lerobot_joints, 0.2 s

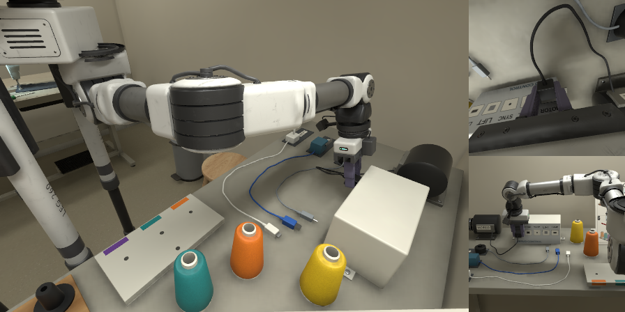R joints 58 101 -97 91 -95 83 -93, 815 -173 66, 16 -22 -96, 81 59 0, 29. Torso joints 567. Base. Camera 435 -561 436, 16 81 -56, 98 -18 1
{"j1.pos": 58.2, "j2.pos": 101.3, "j3.pos": -96.5, "j4.pos": 91.0, "j5.pos": -94.7, "j6.pos": 82.5, "j7.pos": -92.9, "grip.pos": 26, "t1.pos": 567.4, "forward.pos": 0.0, "left.pos": 0.0, "turn_left.pos": 0.0}

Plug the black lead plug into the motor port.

{"j1.pos": 58.0, "j2.pos": 101.0, "j3.pos": -96.9, "j4.pos": 89.2, "j5.pos": -95.5, "j6.pos": 81.8, "j7.pos": -94.2, "grip.pos": 0, "t1.pos": 567.3, "forward.pos": -0.1, "left.pos": 0.1, "turn_left.pos": 0.0}
